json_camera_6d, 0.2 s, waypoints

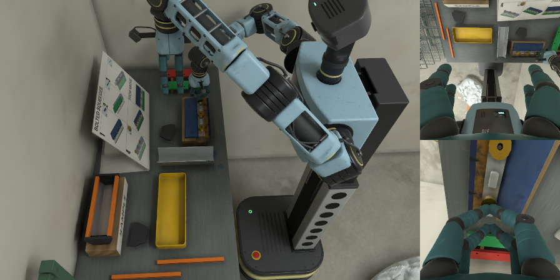R -49 -198 1463, -4 52 85, -97 18 -16, 0, tips 18 -5 130, 19 5 130, -19 5 131, -19 -5 131. L -94 -174 862, -1 61 79, -5 -79 61, 112, tips 19 66 131, 19 -66 131, -19 -66 131, -19 66 131. Base. Camera 1125, 1 -61 -80
{"right": {"position": [-0.049, -0.198, 1.463], "rotation": [0.235, 0.832, -0.502, -0.971, 0.181, -0.156], "gripper": 0.000, "thumb": [0.018, -0.005, 0.130], "index": [0.019, 0.005, 0.130], "middle": [-0.019, 0.005, 0.131], "ring": [-0.019, -0.005, 0.131]}, "left": {"position": [-0.094, -0.174, 0.862], "rotation": [-0.999, 0.035, -0.037, -0.050, -0.794, 0.606], "gripper": 0.112, "thumb": [0.019, 0.066, 0.131], "index": [0.019, -0.066, 0.131], "middle": [-0.019, -0.066, 0.131], "ring": [-0.019, 0.066, 0.131]}, "base": [0.000, 0.000, 0.000]}

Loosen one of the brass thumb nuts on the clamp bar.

{"right": {"position": [-0.051, -0.191, 1.469], "rotation": [0.409, 0.788, -0.460, -0.911, 0.325, -0.254], "gripper": 0.000, "thumb": [0.018, 0.011, 0.122], "index": [0.019, -0.020, 0.116], "middle": [-0.019, -0.020, 0.115], "ring": [-0.019, 0.020, 0.115]}, "left": {"position": [-0.096, -0.174, 0.863], "rotation": [-0.999, 0.036, -0.035, -0.050, -0.793, 0.607], "gripper": 0.112, "thumb": [0.019, 0.066, 0.131], "index": [0.019, -0.066, 0.131], "middle": [-0.019, -0.066, 0.131], "ring": [-0.019, 0.066, 0.131]}, "base": [0.000, 0.000, 0.000]}
